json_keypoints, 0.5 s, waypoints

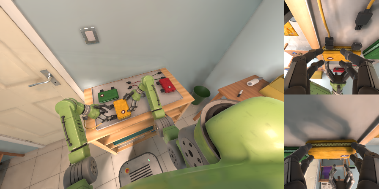R 521 -74 54, -2 64 -77, -100 -3 0, 102, tips 19 -59 147, 18 59 147, -18 59 146, -18 -59 146. L 475 78 87, 2 -60 -80, 100 3 0, 43, tips 19 30 146, 18 -29 146, -18 -29 147, -18 29 147. Base. Head -22 52. Camera 103 -28 701, 57 -23 -79, -37 -93 0
{"right": {"points": [523.9, -150.6, 146.5, 582.7, -71.6, 54.5, 460.3, -75.8, 54.2], "thumb": [18.8, -59.4, 147.0], "index": [18.4, 59.1, 147.1], "middle": [-18.4, 59.4, 146.4], "ring": [-18.4, -59.5, 146.3]}, "left": {"points": [472.2, 150.4, 182.5, 505.8, 79.3, 86.6, 443.2, 77.2, 86.7], "thumb": [18.6, 29.5, 146.5], "index": [18.4, -29.2, 146.5], "middle": [-18.4, -29.0, 146.7], "ring": [-18.4, 28.8, 146.5]}, "base": [0.0, 0.0, 0.000], "head": [-0.378, 0.905]}

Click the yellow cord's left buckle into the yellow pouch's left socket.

{"right": {"points": [524.6, -150.2, 146.1, 583.5, -71.2, 54.1, 460.9, -75.4, 53.8], "thumb": [18.4, -58.7, 147.2], "index": [18.4, 59.5, 147.0], "middle": [-18.4, 59.7, 146.3], "ring": [-18.4, -59.8, 146.3]}, "left": {"points": [530.1, 204.6, 181.5, 566.7, 134.4, 85.6, 502.0, 131.0, 85.4], "thumb": [18.6, 30.6, 146.4], "index": [18.4, -30.6, 146.5], "middle": [-18.4, -30.4, 146.7], "ring": [-18.4, 30.1, 146.5]}}
